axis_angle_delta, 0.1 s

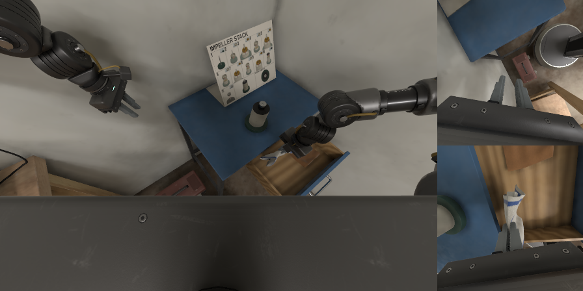R 404 -282 856, 15 11 -98, -79 -58 -19, 3. L 459 287 1052, 14 -21 -97, -99 6 -16, 22. Base. Head 0 62. Camera 115 0 1441, 47 0 -88, 0 -100 0

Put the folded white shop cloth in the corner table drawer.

right position: 0.8 0.6 -1.8; rotation: 0.62 -0.79 -0.01 6.1; gripper: 0.4
left position: 0.0 0.0 0.0
base: 0.0 0.0 0.0
